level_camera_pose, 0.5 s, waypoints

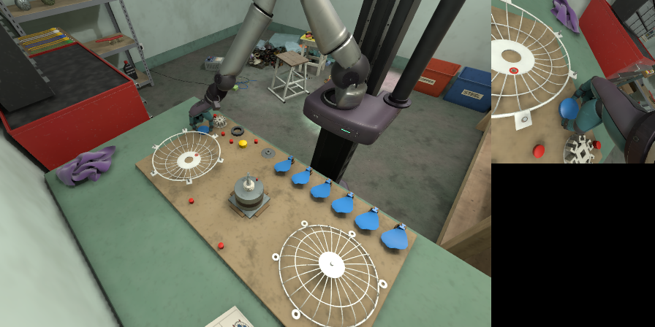R -200 598 713, -1 100 0, -100 -1 0, 29, tips 15 13 124, 15 69 125, 6 45 63, -10 43 56, -22 42 50. Base. Camera 626, -2 76 65, 100 3 0
R450649428499600500400499500029t500500500i500500500m500500500r500500500l500500500 B500500500

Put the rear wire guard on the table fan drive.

R450650428499600500400499500050t499487500i500521500m500499506r500500504l501498505
